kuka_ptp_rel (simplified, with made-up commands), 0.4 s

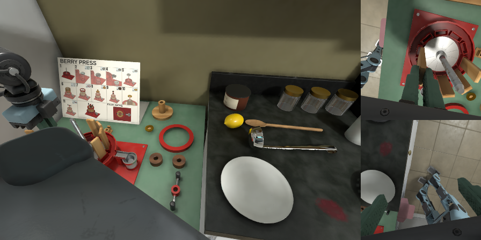R joints 130 57 -75 114 -61 115 -74, 349 -276 1261, 0 0 -100, -64 -76 -1, 110. L joints 43 132 -55 127 -68 56 -64, 206 542 1045, -1 1 -100, 90 43 0, 8. Torso joints 487. Base. Head 33 43. Camera 123 45 1415, 61 40 -68, 54 -84 0

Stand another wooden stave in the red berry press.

R: PTP_REL {A1 -0.01, A2 0.08, A3 0.01, A4 0.01, A5 -0.01, A6 0.01, A7 -0.06}
L: PTP_REL {A1 -0.53, A2 0.25, A3 2.10, A4 1.72, A5 -0.29, A6 0.40, A7 2.11}
L: GRIP(0.0)
